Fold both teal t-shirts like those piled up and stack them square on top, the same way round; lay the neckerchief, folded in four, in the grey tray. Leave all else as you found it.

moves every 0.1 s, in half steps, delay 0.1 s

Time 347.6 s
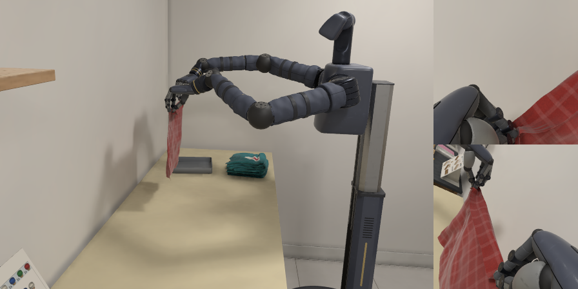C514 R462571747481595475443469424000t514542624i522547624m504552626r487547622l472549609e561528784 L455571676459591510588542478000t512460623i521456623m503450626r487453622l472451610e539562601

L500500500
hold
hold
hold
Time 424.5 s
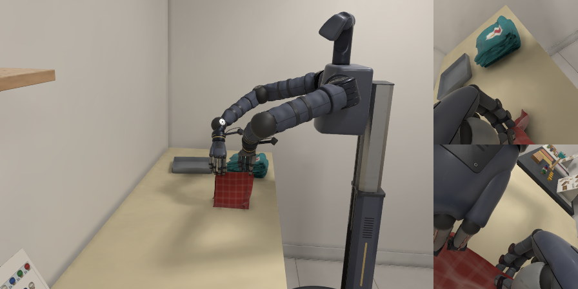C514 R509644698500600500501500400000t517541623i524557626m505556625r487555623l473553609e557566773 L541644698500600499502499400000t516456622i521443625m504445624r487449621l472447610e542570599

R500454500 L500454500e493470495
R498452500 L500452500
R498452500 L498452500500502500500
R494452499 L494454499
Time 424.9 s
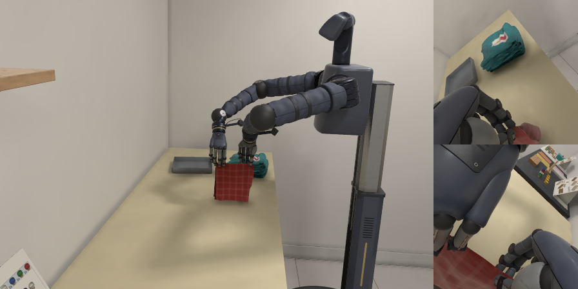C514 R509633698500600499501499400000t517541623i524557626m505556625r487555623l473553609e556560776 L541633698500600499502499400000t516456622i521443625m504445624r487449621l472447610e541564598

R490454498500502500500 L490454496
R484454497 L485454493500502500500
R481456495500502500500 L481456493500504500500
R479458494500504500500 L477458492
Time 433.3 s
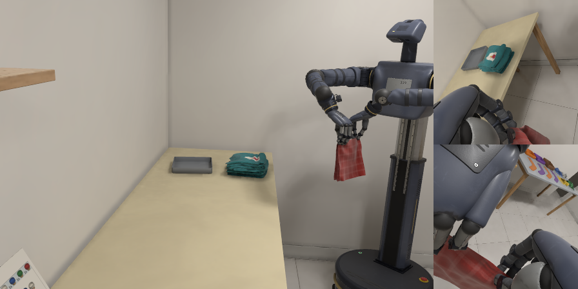C514 R636603688500600500567500426000t518542623i521557626m504555625r488550621l473552609e624545779 L660604709500600500567500426000t516455622i523444626m504446624r488450622l472449610e746548655

L497500504 B500500440
B500500434
B500500429
R500498502 B500500425
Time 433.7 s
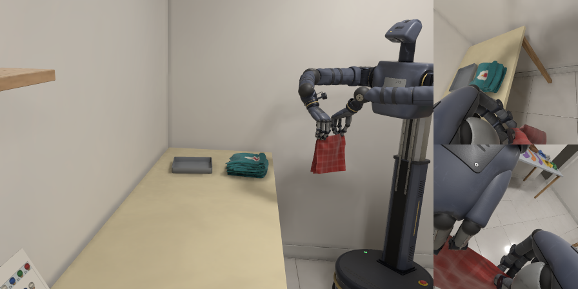C514 R619604711500600500552500415000t518542623i521557626m504555625r488550621l473552609e625545802 L646604727500600500552500415000t516455622i523444626m504446624r488450622l472449610e723548657

B500500422
Lt503478489 B500500420
B500500420
B500500422
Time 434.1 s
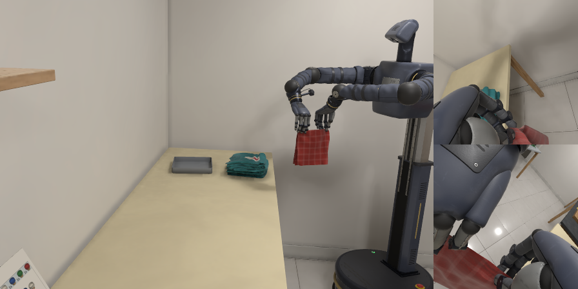C514 R604604744500600500531500405000t518542623i521557626m504555625r488550621l473552609e631545830 L635604753500600500530500405000t516455622i523444626m504446625r488450622l472449610e693548666

B500500426
B500500431
B500500437
B500500444
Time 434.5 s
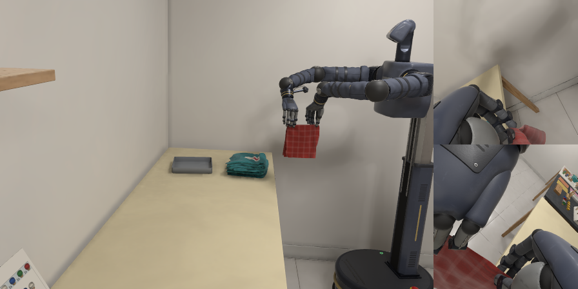C514 R598604776500600500509500400000t518542623i521557626m504555625r488550621l473552609e644545855 L630604779500600500509500400000t516455622i523444626m504446625r488450622l472449610e667548682

B500500452
B500500461
R501500496 B500500471
L501500496 B500500482
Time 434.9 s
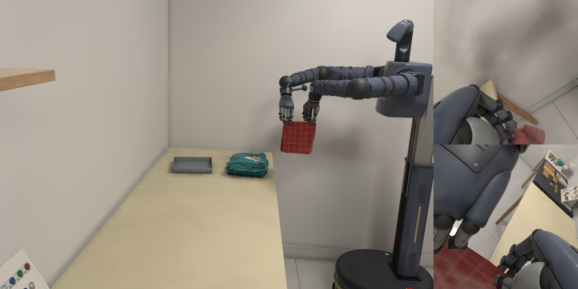C514 R598604797500600500495500400000t518542623i521557626m504555625r488550621l473552609e655545870 L630604795500600500495500400000t516455622i523444626m504446625r488450622l472449610e652548695

B500500493
R501498496
L501500496
R500500498
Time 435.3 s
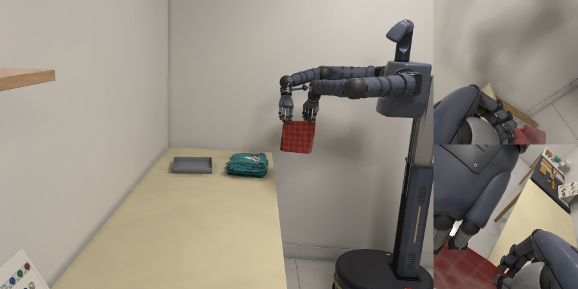C514 R599603799500600500493500400000t518542623i521557626m504555625r488550621l473552609e658545873 L631604797500600500493500400000t516455622i523444626m504446625r488450622l472449610e649548698

hold
hold
hold
hold
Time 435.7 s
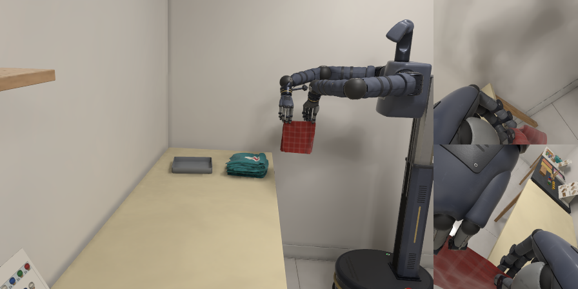C514 R598604799500600500493500400000t518542623i521557626m504555625r488550621l473552609e658545872 L631604797500600500493500400000t516455622i523444626m504446625r488450622l472449610e650548698

hold
hold
hold
hold
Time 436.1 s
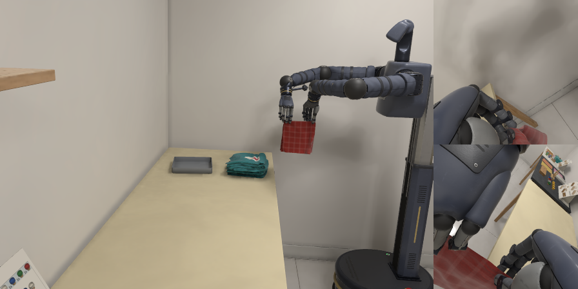C514 R598604799500600500493500400000t518542623i521557626m504555625r488550621l473552609e658545872 L631604797500600500493500400000t516455622i523444626m504446625r488450622l472449610e650548698

hold
hold
hold
hold
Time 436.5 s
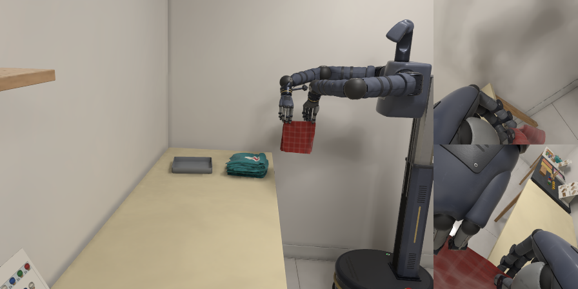C514 R598604799500600500493500400000t518542623i521557626m504555625r488550621l473552609e658545872 L631604797500600500493500400000t516455622i523444626m504446625r488450622l472449610e650548698

hold
hold
hold
hold
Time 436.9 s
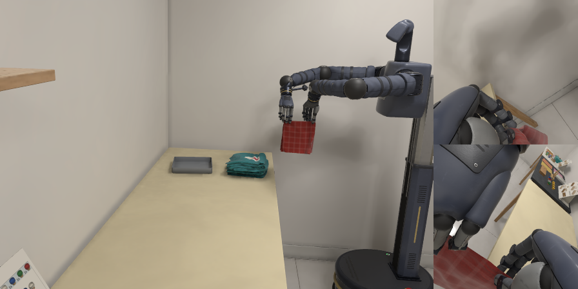C514 R598604799500600500493500400000t518542623i521557626m504555625r488550621l473552609e658545872 L631604797500600500493500400000t516455622i523444626m504446625r488450622l472449610e650548698

hold
hold
hold
B503500500
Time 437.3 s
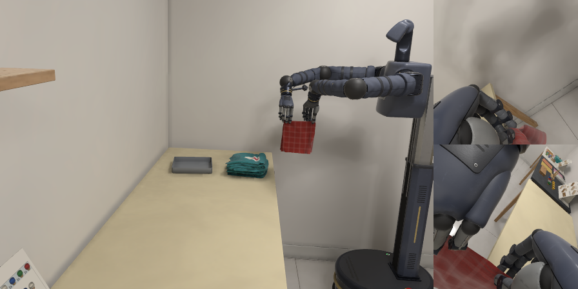C514 R598604799500600500493500400000t518542623i521557626m504555625r488550621l473552609e658545872 L631604797500600500493500400000t516455622i523444626m504446625r488450622l472449610e649548698

B511500500
B520500500
B529500500
B536500500
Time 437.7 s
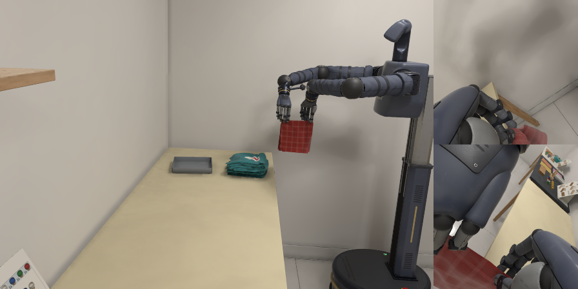C514 R594603800500600500493500400000t518542623i521557626m504555625r488550621l473552609e653545873 L626603797499600500493500400000t516455622i523444626m504446625r488450622l472449610e645548698

B544500500
B550500501
B555500501
B559500501
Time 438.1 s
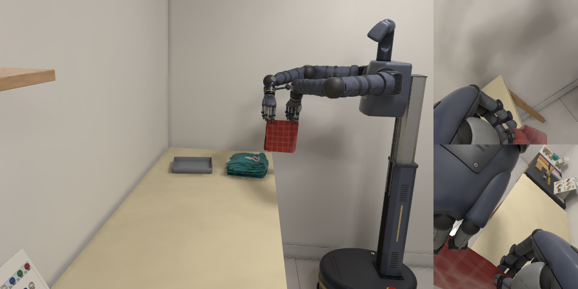C514 R573603802500600500493500400000t518542623i521557626m504555625r488550621l473552609e635545875 L605603799500600500493500400000t516455622i523444626m504446625r488450622l472449610e627548700

B562500500
B564500500
B564500500
B563500501
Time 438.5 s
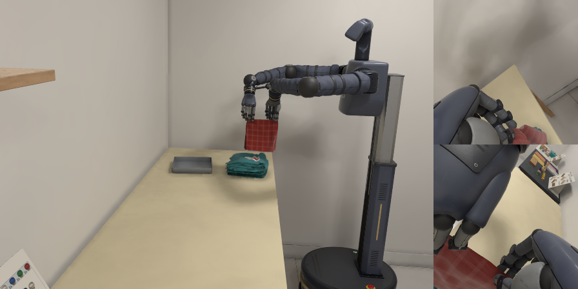C514 R546604804500600500493500400000t518542623i521557626m504555625r488550621l473552609e608545877 L578604802500600500493500400000t516455622i523444626m504446625r488450622l472449610e600548703

B561500501
B558500500
B553500500
B547500500
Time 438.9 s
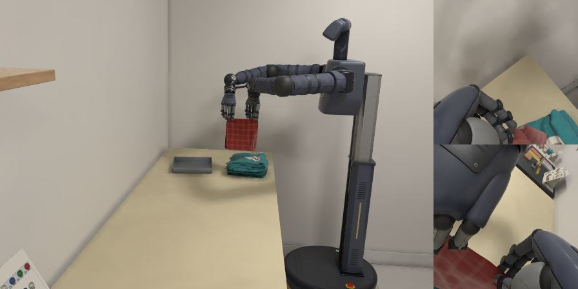C514 R519604807500600500493500400000t518542623i521557626m504555625r488550621l473552609e582545880 L551604805500600500493500400000t516455622i523444626m504446625r488450622l472449610e574548705

B540500500
B532500500
B524500500
B515500500
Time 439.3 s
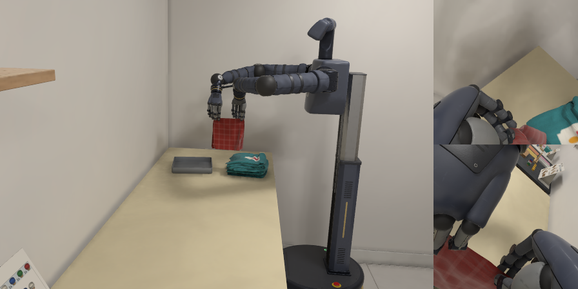C514 R503604808500600500493500400000t518542623i521557626m504555625r488550621l473552609e564545882 L535604806500600500493500400000t516455622i523444626m504446625r488450622l472449610e556548707

B507500501
B508500503
B518500509
B532501516
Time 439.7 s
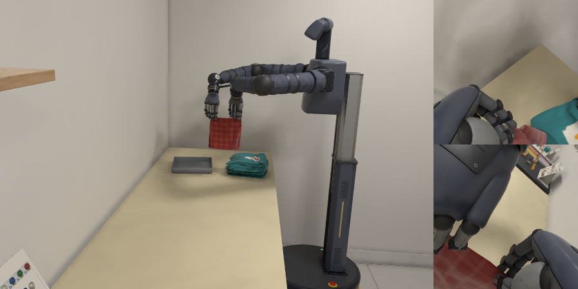C514 R500603808500600500494500400000t518542623i521557626m504555625r488550621l473552609e558545882 L532603806500600500494500400000t516455622i523444626m504446625r488450622l472449610e551548707

B543501521
B551501523
R490506498 B553501524
B552501525
